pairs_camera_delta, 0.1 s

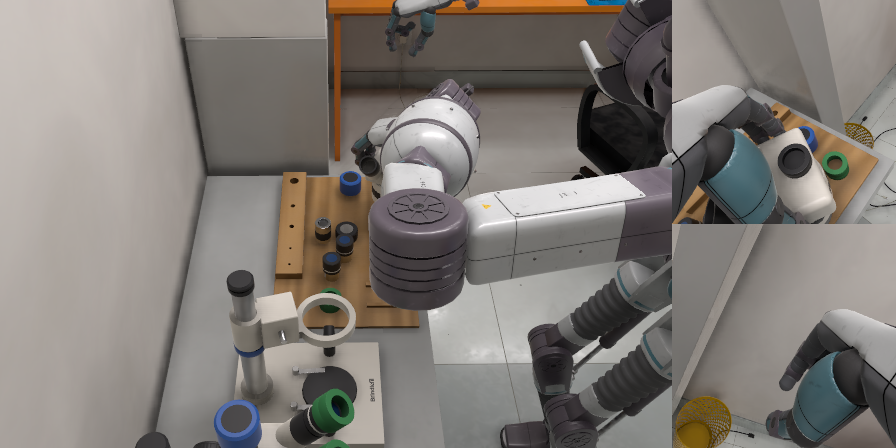R 166 -435 1634, -18 68 71, -97 -24 -1, 15, tips 22 33 154, 23 83 155, 9 55 93. L 120 -117 1385, 8 60 80, 89 32 -32, 93, tips 21 -1 154, 33 -115 155, 8 -115 154. Base. Camera 1893, 0 -71 -70

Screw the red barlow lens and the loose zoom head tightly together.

R: position x=+0 y=+0 z=+2 rotation rx=+0.0 ry=+0.1 rz=+0.0 grip=+1 thumb thumb_x=+0 thumb_y=+0 thumb_z=+0 index index_x=+0 index_y=+0 index_z=+0 middle middle_x=+0 middle_y=+0 middle_z=+0 | L: position x=+0 y=+2 z=+4 rotation rx=+0.1 ry=+16.4 rz=+15.5 grip=-15 thumb thumb_x=+2 thumb_y=-43 thumb_z=-3 index index_x=-1 index_y=+20 index_z=+0 middle middle_x=+0 middle_y=+20 middle_z=-2 | base forward=+0 left=+0 turn_left=+0.0
